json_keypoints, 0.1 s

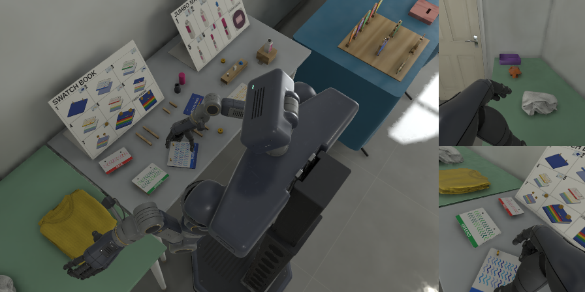R 421 -39 869, -21 35 -91, 85 53 1, 57, tips 15 -3 124, 15 95 125, 6 44 75, -10 40 66, -21 39 59. L 302 486 1113, 62 27 -73, 22 -96 -17, 96, tips 15 12 123, 21 -106 124, 4 -106 125, -13 -107 122, -28 -104 102. Base. Camera -141 498 2226, 28 -41 -87, -77 -63 5
{"right": {"points": [446.3, -80.2, 978.7, 388.4, -59.2, 868.7, 453.9, -18.2, 869.2], "thumb": [15.3, -2.7, 124.0], "index": [15.3, 95.5, 125.3], "middle": [6.1, 43.6, 74.5], "ring": [-9.9, 39.9, 66.0], "little": [-21.1, 39.4, 59.3]}, "left": {"points": [227.1, 453.4, 1200.7, 314.5, 429.7, 1102.9, 289.3, 541.3, 1122.1], "thumb": [15.0, 12.0, 123.1], "index": [21.1, -105.6, 124.2], "middle": [4.0, -106.2, 125.3], "ring": [-12.6, -106.9, 121.5], "little": [-28.1, -104.4, 102.2]}, "base": [0.0, 0.0, 0.000]}

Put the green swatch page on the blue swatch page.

{"right": {"points": [442.8, -51.2, 993.5, 391.7, -24.9, 882.3, 456.5, 4.7, 882.3], "thumb": [15.3, 2.3, 125.0], "index": [15.3, 91.5, 126.3], "middle": [6.1, 43.7, 74.6], "ring": [-9.9, 39.6, 66.2], "little": [-20.8, 39.3, 59.3]}, "left": {"points": [227.0, 453.5, 1200.7, 314.4, 429.8, 1102.9, 289.2, 541.4, 1122.1]}, "base": [-0.1, -0.2, 0.000]}
